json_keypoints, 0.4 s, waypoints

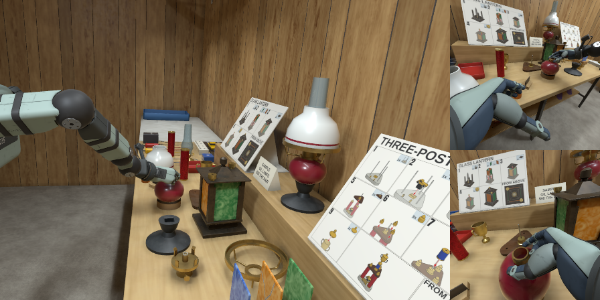R 614 69 112, 24 80 -55, 96 -29 0, 31, tips 13 9 105, 13 68 105, 5 37 63, -9 34 55. L 400 364 108, -10 -81 -57, -99 13 -1, 81, tips 13 10 103, 18 -89 104, 3 -90 105, -11 -90 102. Base. Camera 524 -988 502, 26 93 -25, 97 -25 8
{"right": {"points": [585.6, -27.6, 178.0, 589.9, 76.0, 112.5, 638.5, 61.5, 112.4], "thumb": [12.9, 9.0, 105.0], "index": [12.8, 68.0, 105.4], "middle": [5.1, 36.6, 62.6], "ring": [-8.6, 33.9, 55.4]}, "left": {"points": [412.5, 461.5, 177.4, 350.1, 370.7, 108.2, 449.8, 357.5, 108.8], "thumb": [12.6, 10.3, 103.3], "index": [17.7, -89.0, 104.3], "middle": [3.4, -89.5, 105.2], "ring": [-10.5, -90.1, 102.1]}, "base": [0.0, 0.0, 0.000]}

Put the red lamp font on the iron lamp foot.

{"right": {"points": [585.7, -27.6, 178.1, 593.7, 74.9, 112.5, 634.8, 62.6, 112.4], "thumb": [12.9, 13.4, 105.0], "index": [12.8, 60.4, 105.4], "middle": [5.1, 36.4, 63.1], "ring": [-8.6, 33.1, 55.5]}, "base": [-0.1, 0.2, 0.000]}
